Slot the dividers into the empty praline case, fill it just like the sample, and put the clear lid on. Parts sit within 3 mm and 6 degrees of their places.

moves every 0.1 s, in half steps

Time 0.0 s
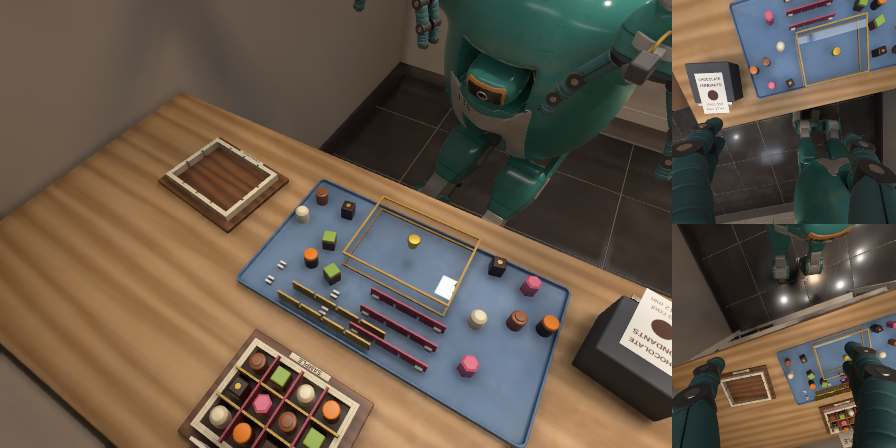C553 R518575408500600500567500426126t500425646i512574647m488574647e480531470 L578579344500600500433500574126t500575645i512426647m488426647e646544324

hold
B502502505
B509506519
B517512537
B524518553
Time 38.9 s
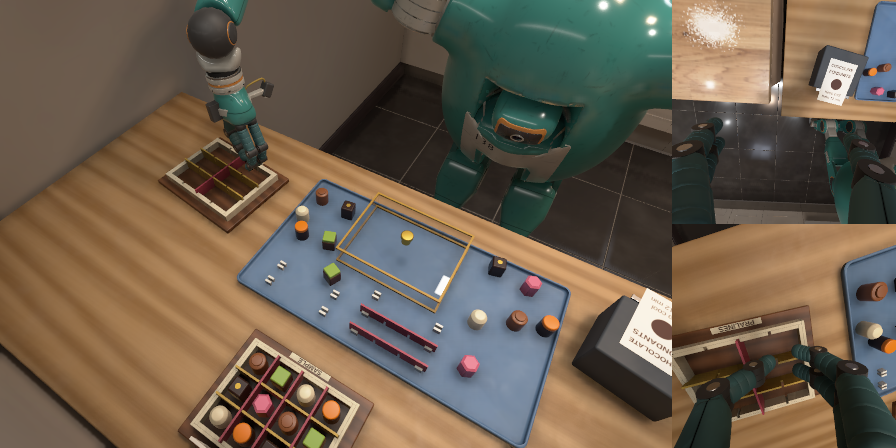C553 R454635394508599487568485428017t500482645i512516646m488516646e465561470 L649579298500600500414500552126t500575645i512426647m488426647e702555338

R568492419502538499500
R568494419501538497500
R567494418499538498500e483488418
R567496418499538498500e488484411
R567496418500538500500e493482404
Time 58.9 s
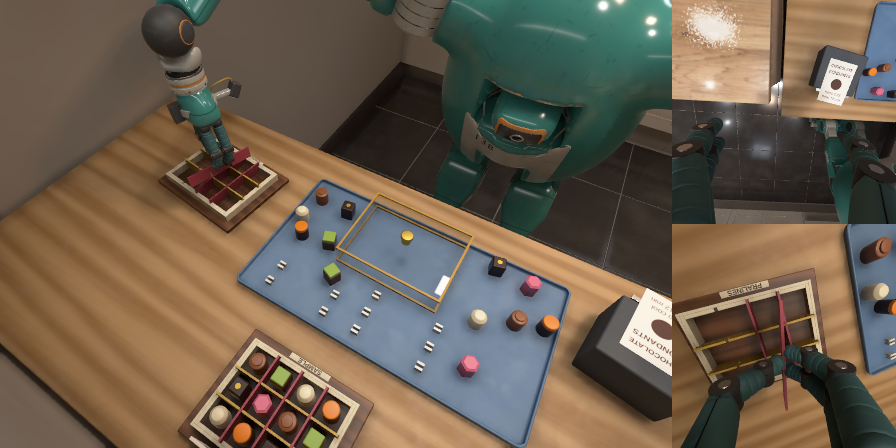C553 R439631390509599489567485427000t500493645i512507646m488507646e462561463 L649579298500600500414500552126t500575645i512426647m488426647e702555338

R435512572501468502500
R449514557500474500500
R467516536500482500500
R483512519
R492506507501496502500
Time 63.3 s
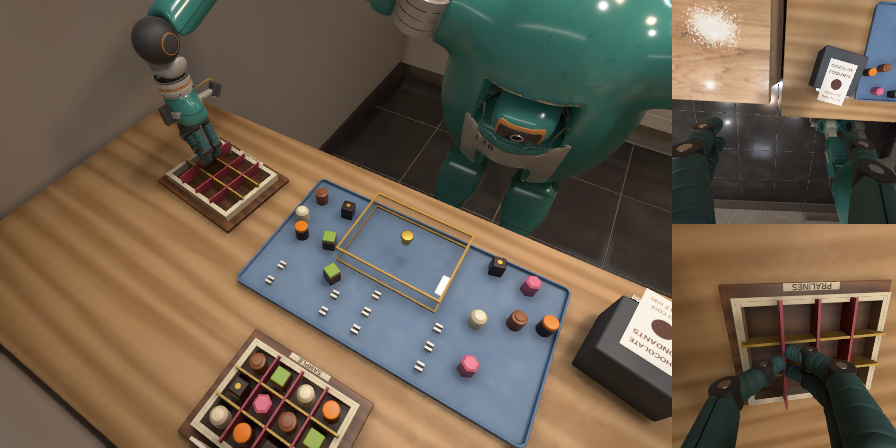C553 R429640401509599492579488440000t500493645i512507646m488507646e463562465 L649579298500600500414500552126t500575645i512426647m488426647e702555338

R498508501
R500508500
hold
R501506502
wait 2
R502508504
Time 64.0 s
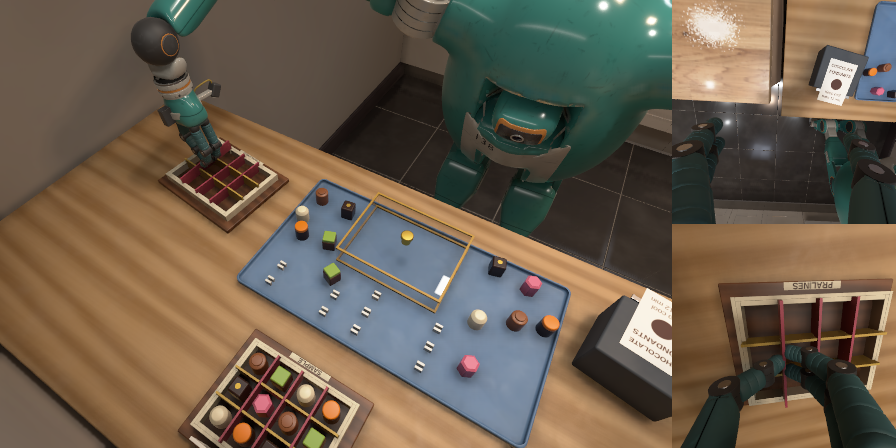C553 R429640401509599492579488440000t500493645i512507646m488507646e463562465 L649579298500600500414500552126t500575645i512426647m488426647e702555338

R503508505
R502508504
R499508498
hold
R501508502
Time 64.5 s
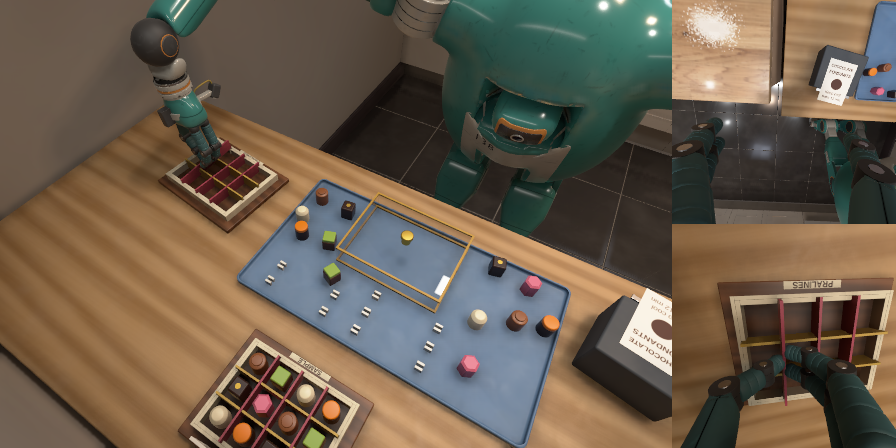C553 R429641400509599492579488440000t500493645i512507645m488507646e462562465 L649579298500600500414500552126t500575645i512426647m488426647e702555338

R500508504
R498508505
R500508504
R504508500
hold
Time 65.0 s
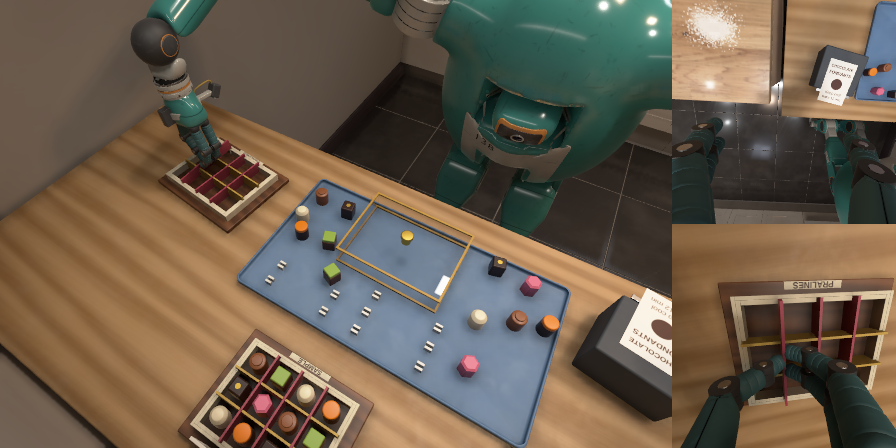C553 R429641400509599492579488440000t500493645i512507645m488507646e463562465 L649579298500600500414500552126t500575645i512426647m488426647e702555338

R502508504
hold
R502510504i500487495m500484492
hold
hold
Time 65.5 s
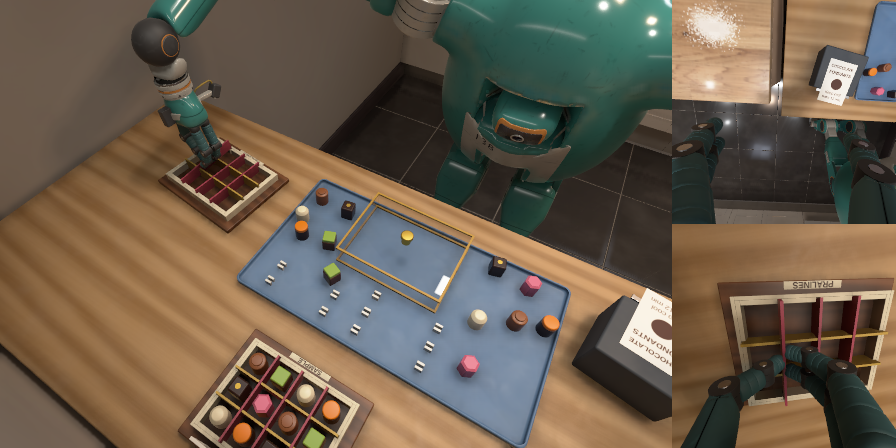C553 R429641400509599492579488440000t500493644i512507646m488507646e463562465 L649579298500600500414500552126t500575645i512426647m488426647e702555338

R501502502
R501492502
R501486502
R501484502
hold
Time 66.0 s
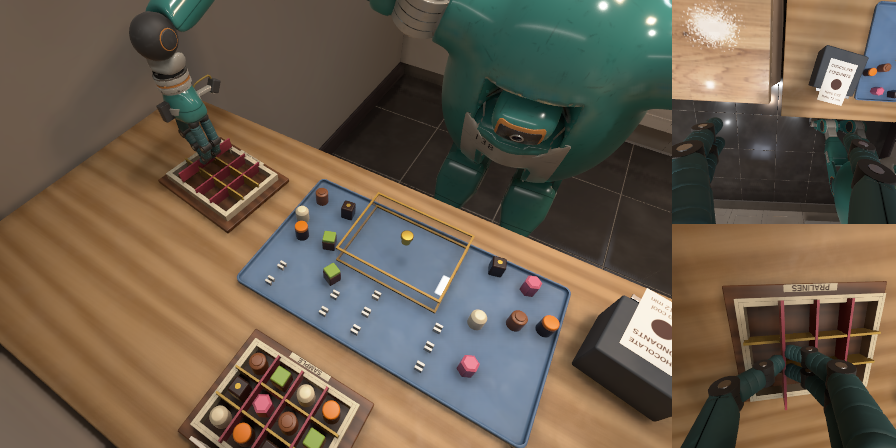C553 R429638401509599492579488440000t500493644i512507646m488507646e463562466 L649579298500600500414500552126t500575645i512426647m488426647e702555338

hold
hold
R500500500498500501500
R500500500496500500500
R500500500494500501500
R499500503494500501500
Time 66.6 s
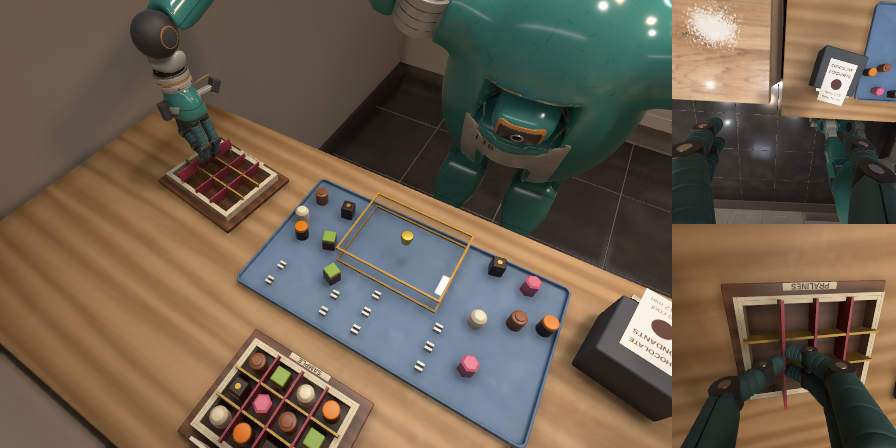C553 R429638401508599489579487440000t500493644i512507646m488507646e464562467 L649579298500600500414500552126t500575645i512426647m488426647e702555338

R501502502496498502500
R500504500
R500508500
R500508500
R500508500
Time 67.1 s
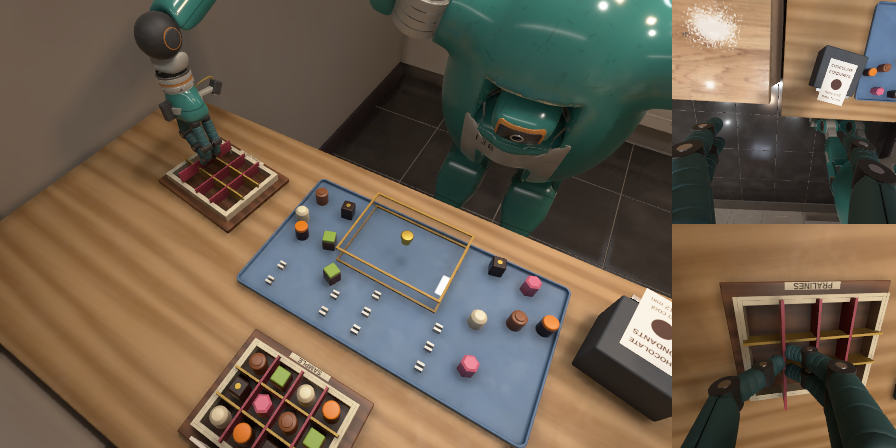C553 R429639401507599488580487441000t500493644i512507646m488507646e464562468 L649579298500600500414500552126t500575645i512426647m488426647e702555338

R500508500
R500508500
hold
hold
hold
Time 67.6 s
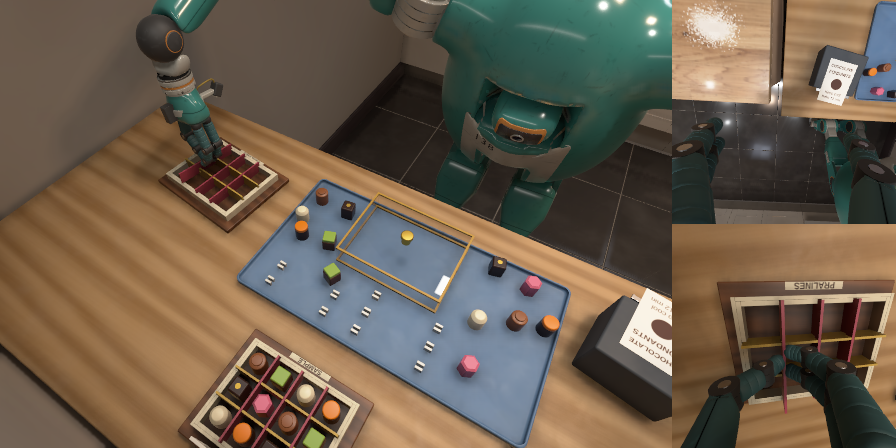C553 R429641401507599488580487441000t500493644i512508646m488507646e464562468 L649579298500600500414500552126t500575645i512426647m488426647e702555338

R499492498
R499484498
R500482500
R500484500
R500490500
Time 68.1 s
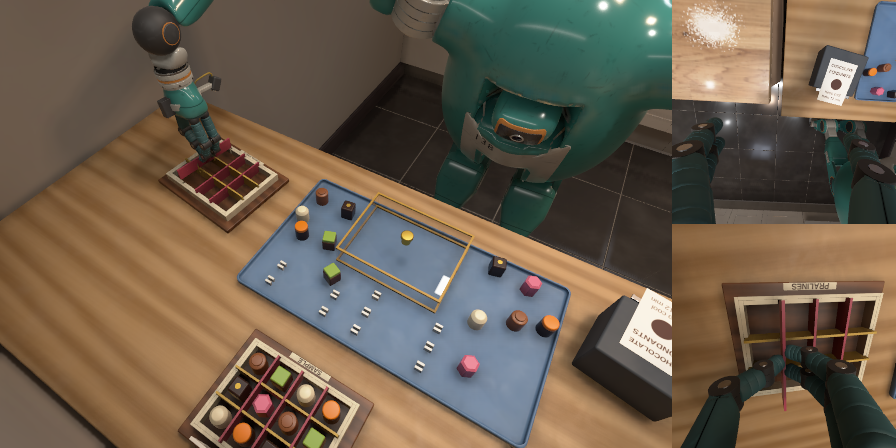C553 R429637401507599488580487441000t500493645i512508646m488507646e464561468 L649579298500600500414500552126t500575645i512426647m488426647e702555338

hold
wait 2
R500498500501500497500t500516492i500485493
R500496500
R499498498501498497500
R500500500503496496500
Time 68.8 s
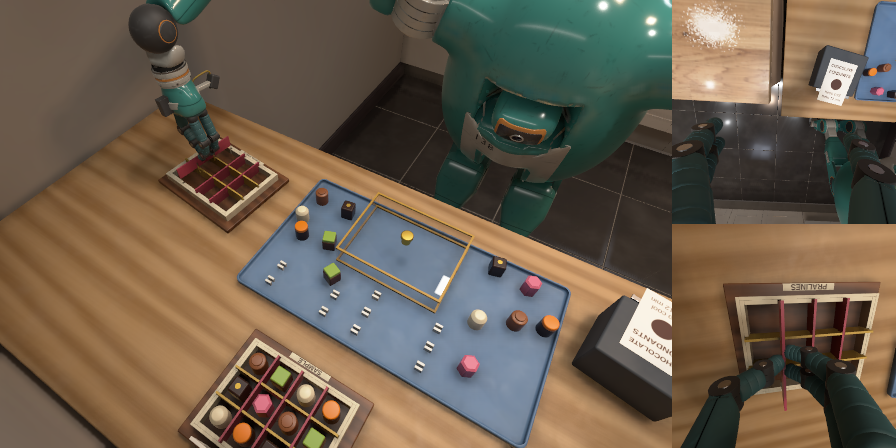C553 R429636401509599488580486441000t500492645i512507646m488507646e464561468 L649579298500600500414500552126t500575645i512426647m488426647e702555338

R500504500
R500508500
R500512500
R500512500
R500514500
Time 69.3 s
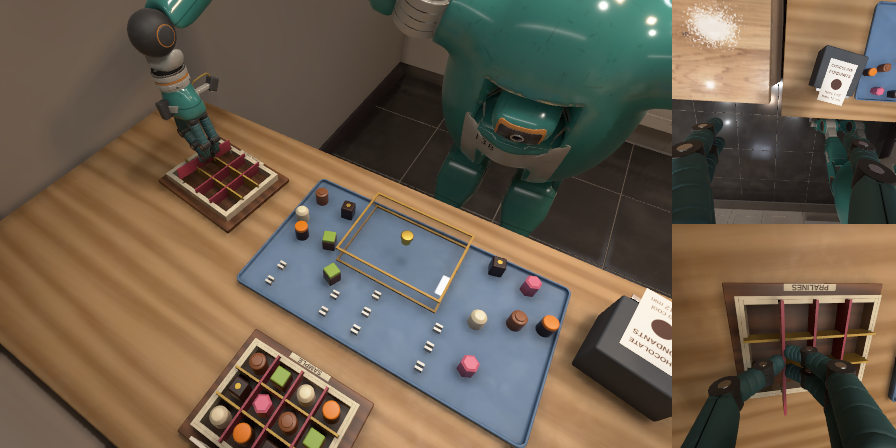C553 R429638401510599489580485442000t500492645i512507646m488506646e463562467 L649579298500600500414500552126t500575645i512426647m488426647e702555338

R500498500
hold
hold
hold
hold
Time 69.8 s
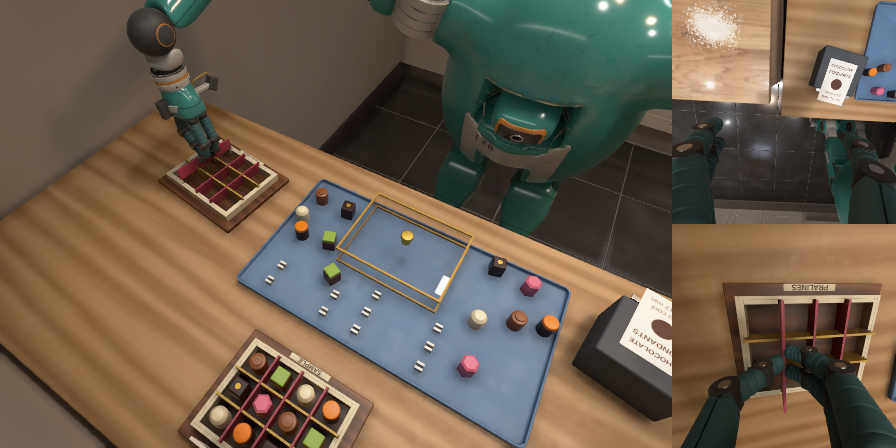C553 R429637401510599489580485442000t500492645i512507646m488506646e463562467 L649579298500600500414500552126t500575645i512426647m488426647e702555338

hold
hold
R500498500
R500494500
R500490500
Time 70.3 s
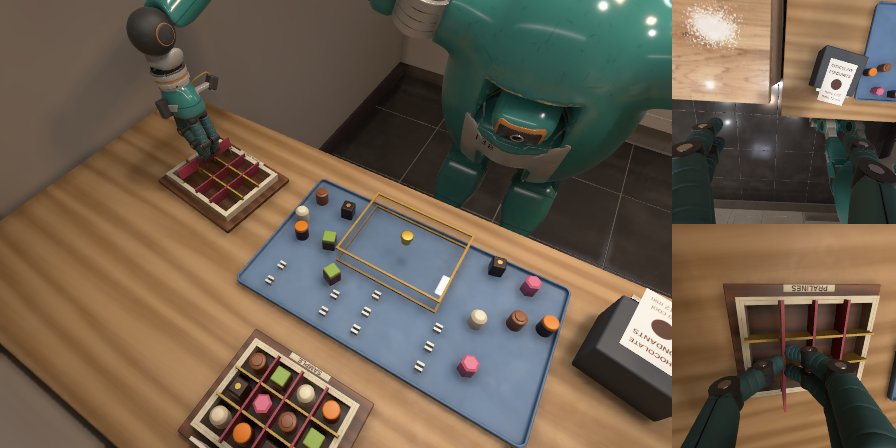C553 R429637401510599489580485442000t500492645i512507646m488506646e463562467 L649579298500600500414500552126t500575645i512426647m488426647e702555338

R498486501
R497488504
R497492506
R497496506
hold
